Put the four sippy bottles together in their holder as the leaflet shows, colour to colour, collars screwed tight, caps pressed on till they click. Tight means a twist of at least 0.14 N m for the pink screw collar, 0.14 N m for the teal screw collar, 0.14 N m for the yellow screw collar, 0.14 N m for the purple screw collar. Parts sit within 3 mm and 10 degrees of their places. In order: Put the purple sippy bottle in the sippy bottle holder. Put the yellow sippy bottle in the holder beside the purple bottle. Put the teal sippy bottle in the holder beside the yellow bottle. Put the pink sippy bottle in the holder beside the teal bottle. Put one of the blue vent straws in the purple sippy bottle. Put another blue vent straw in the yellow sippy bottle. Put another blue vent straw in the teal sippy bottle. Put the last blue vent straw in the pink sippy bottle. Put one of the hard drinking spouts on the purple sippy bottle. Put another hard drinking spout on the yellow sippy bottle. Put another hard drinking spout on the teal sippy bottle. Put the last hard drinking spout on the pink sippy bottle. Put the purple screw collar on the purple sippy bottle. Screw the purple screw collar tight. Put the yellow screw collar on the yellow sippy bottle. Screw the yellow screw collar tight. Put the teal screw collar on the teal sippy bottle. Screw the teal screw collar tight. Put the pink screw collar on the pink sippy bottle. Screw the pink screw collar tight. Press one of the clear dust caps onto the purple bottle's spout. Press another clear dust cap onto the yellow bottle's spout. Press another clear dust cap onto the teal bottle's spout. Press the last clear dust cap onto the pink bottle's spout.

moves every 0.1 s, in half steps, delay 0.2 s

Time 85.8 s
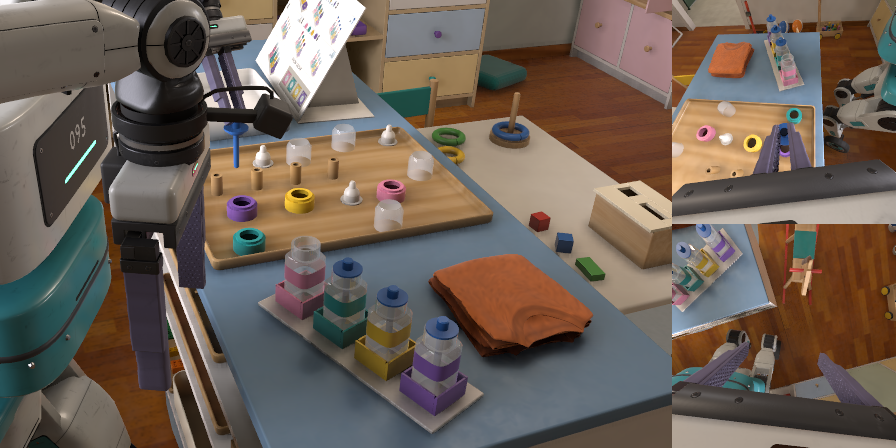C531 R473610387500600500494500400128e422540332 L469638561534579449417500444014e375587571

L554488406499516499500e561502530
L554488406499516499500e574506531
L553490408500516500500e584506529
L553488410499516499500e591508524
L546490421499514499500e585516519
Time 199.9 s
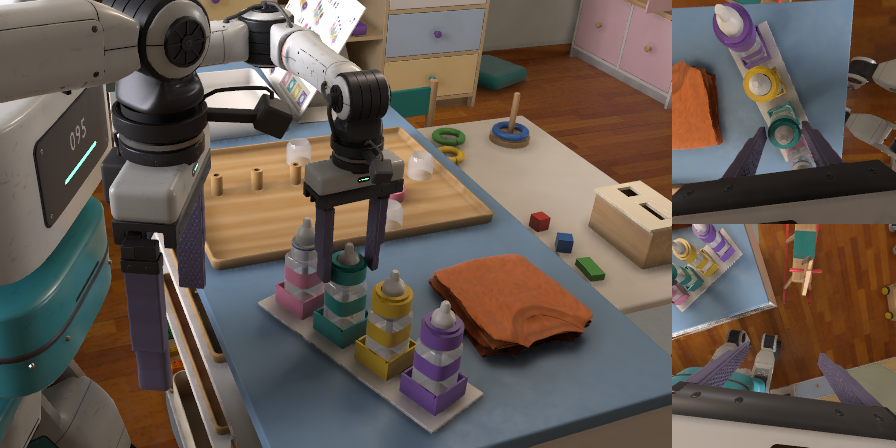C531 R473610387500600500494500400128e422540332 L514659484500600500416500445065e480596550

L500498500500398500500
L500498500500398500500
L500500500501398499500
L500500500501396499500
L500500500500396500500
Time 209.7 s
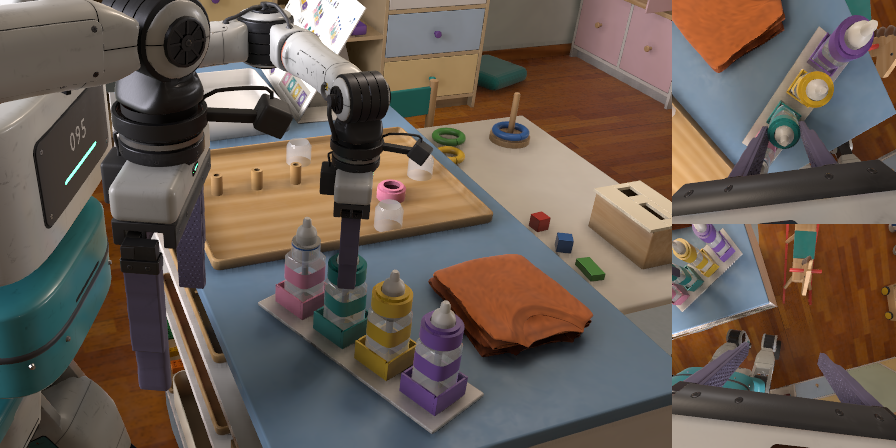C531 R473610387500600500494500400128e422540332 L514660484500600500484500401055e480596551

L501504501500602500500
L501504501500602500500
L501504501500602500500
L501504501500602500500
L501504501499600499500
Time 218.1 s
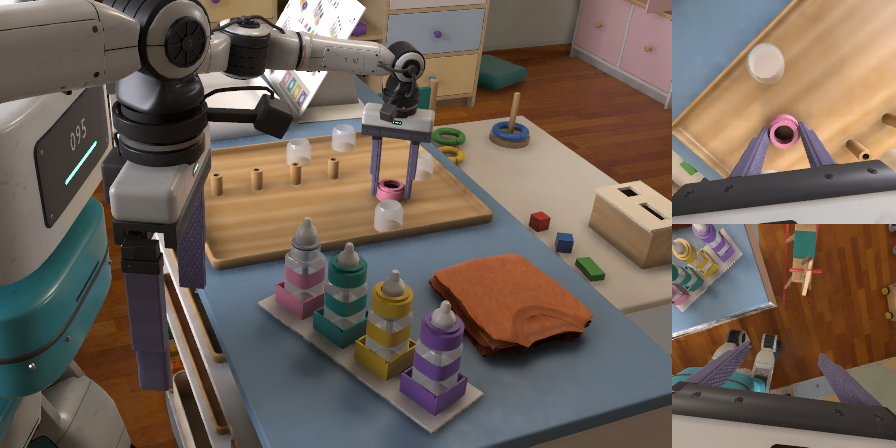C531 R473610387500600500494500400128e422540332 L538683589500600500402500519053e468604563

L455450433497472500500e439470545
L448458420497468500500
L445464414499466501500
L444468413497464503500
L445468411496464502500
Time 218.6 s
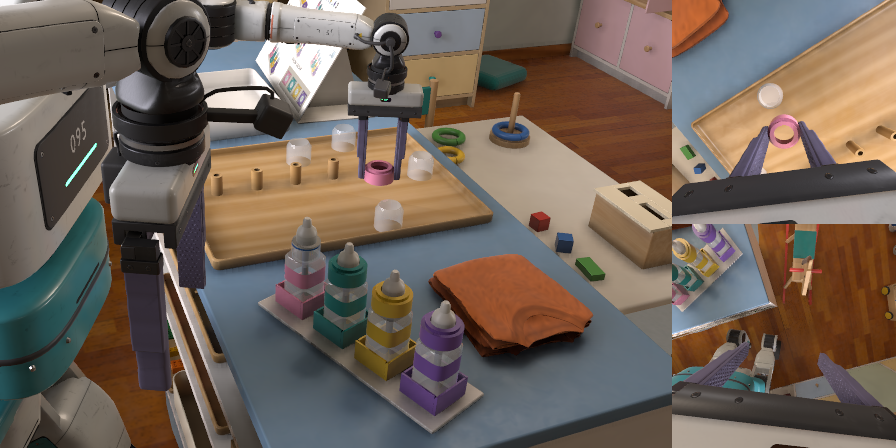C531 R473610387500600500494500400128e422540332 L529667574501600501400501498053e454597574

L445468411499464501500
L444468413499464501500
L445468414497462503500
L447468413497462503500
L445468411499464501500
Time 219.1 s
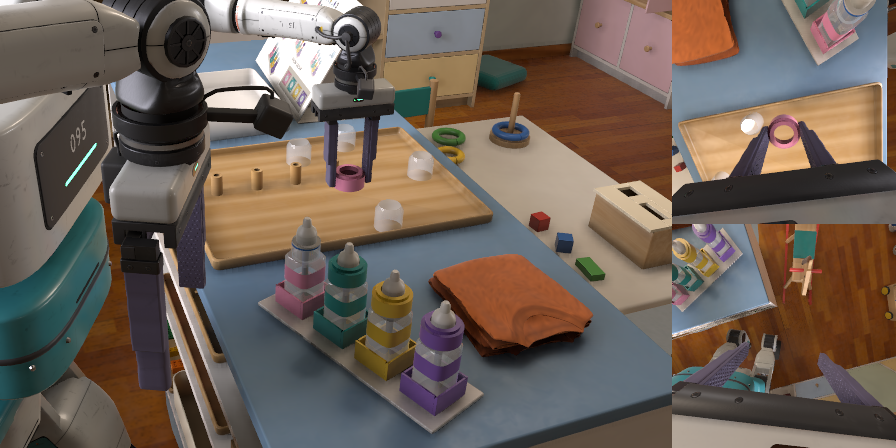C531 R473610387500600500494500400128e422540332 L514659551501600501406501465053e444595578

L445468411499464501500
L445466411499464501500
L447468413499464501500
L447468413499464501500e530480487
L448472420497468503500e536482484
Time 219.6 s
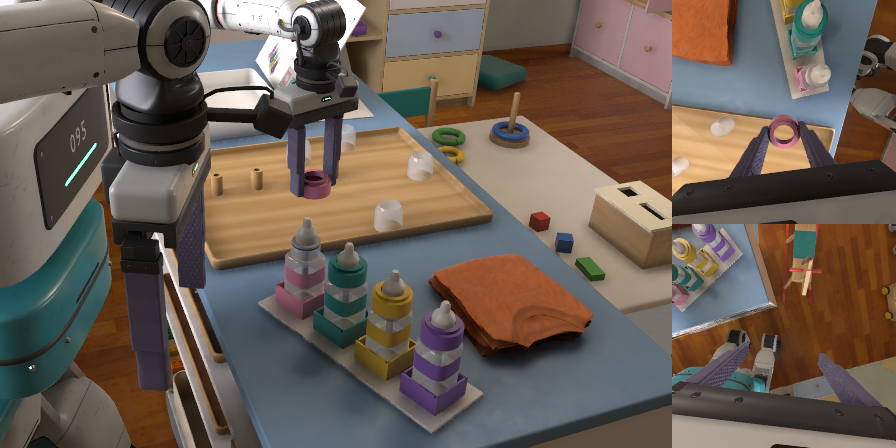C531 R473610387500600500494500400128e422540332 L499650527500600501424501435053e445594578

L456474432497472503500e536484481
L472486456499482501500
L490494481
hold
L501500501499500501500
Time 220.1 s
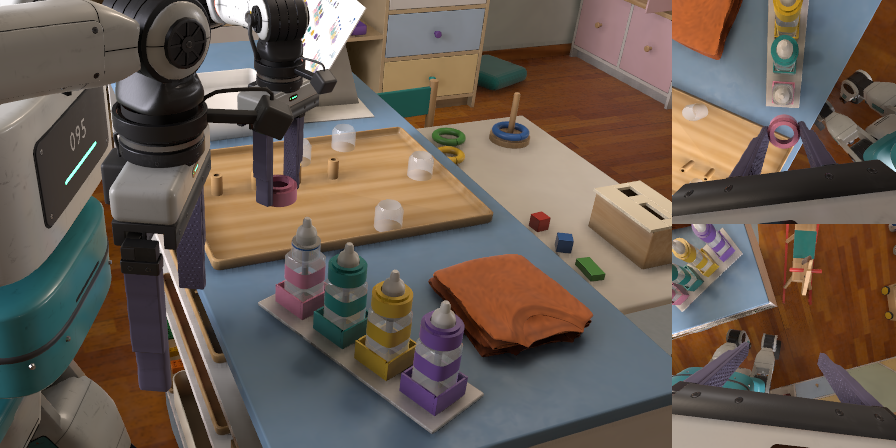C531 R473610387500600500494500400128e422540332 L487643509500600501444501417053e454590574

hold
L500500500
hold
hold
hold
L522502485
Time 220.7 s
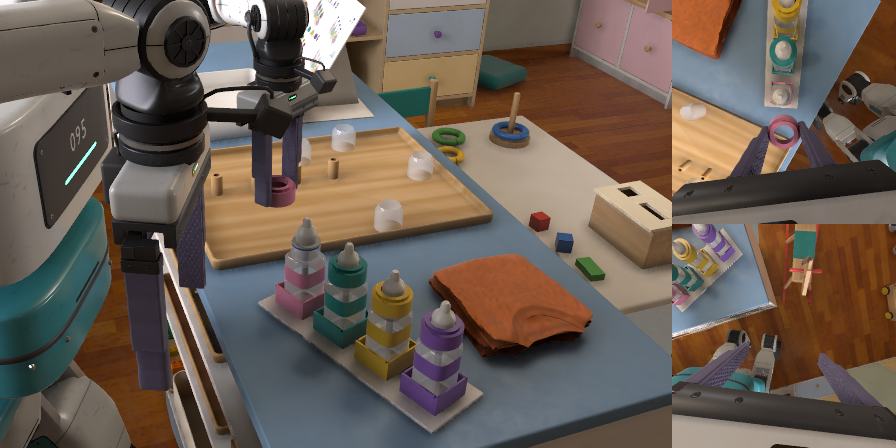C531 R473610387500600500494500400128e422540332 L487643508499600500444500417053e454590574

L542504471
L553514464
L552524466
L533534478
L514542491
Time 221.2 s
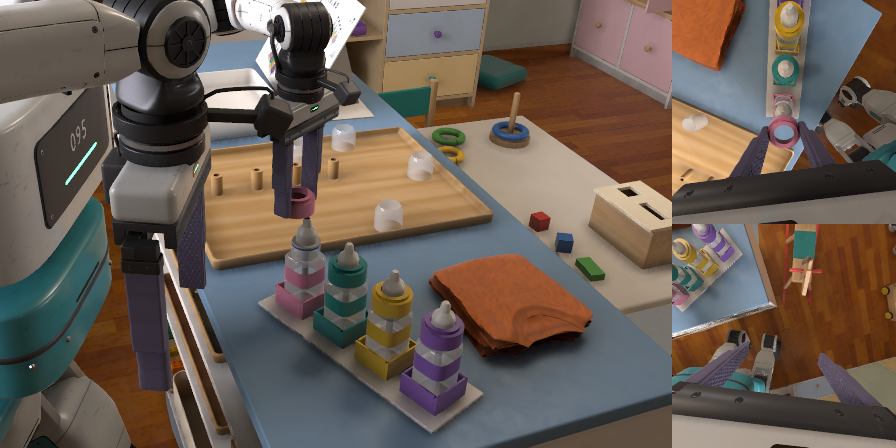C531 R473610387500600500494500400128e422540332 L496645502499600501444500417053e462590569

L503542497
L500536500
L500528500
L500520500
L500512500
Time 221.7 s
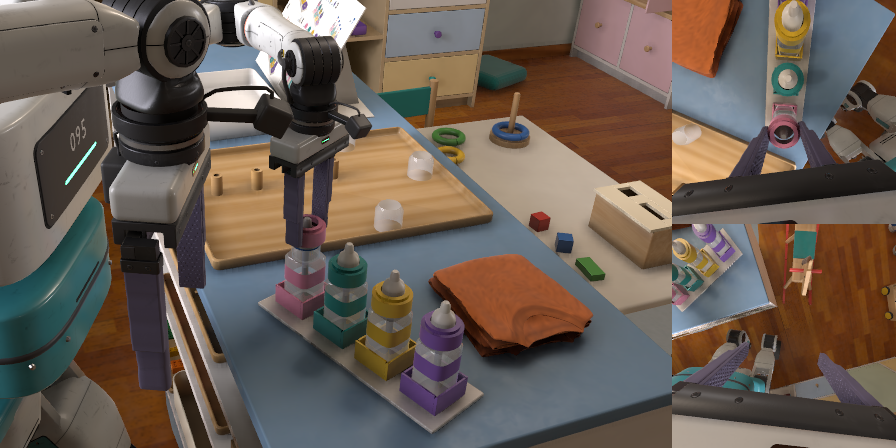C531 R473610387500600500494500400128e422540332 L499655500499600501444500417053e465593566

hold
hold
hold
L500506500
L500512500500506500500
L500510500500542500500
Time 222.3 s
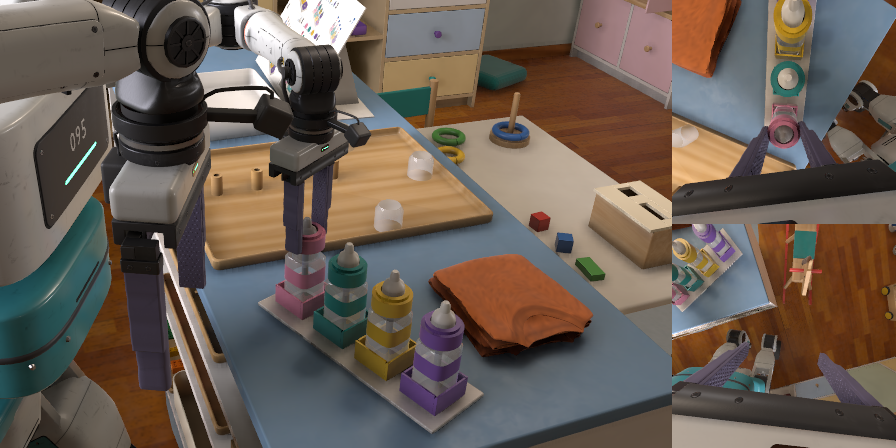C531 R473610387500600500494500400128e422540332 L499657500500600501444500417053e465595566

L500504500500580500500
L499502501500598500500e499496501
L499502501500600500500
L500502500500600500500
L500502500500602500500
